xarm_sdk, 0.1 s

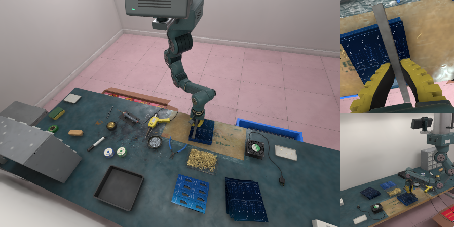R 215 175 74, 1 -1 -100, 10 -99 1, 10. Base. Camera 784 280 913, -56 -27 -78, -37 93 -6
arm.set_servo_cartesian([215.4, 175.2, 74.2, 179.4, -0.3, 5.8])
arm.set_gripper_position(95)
base.move(0.0, 0.0, 0.0)

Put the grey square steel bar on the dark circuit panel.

arm.set_servo_cartesian([200.2, 207.3, 76.2, 180.0, -0.1, 5.5])
arm.set_gripper_position(45)
base.move(0.0, 0.1, 0.0)
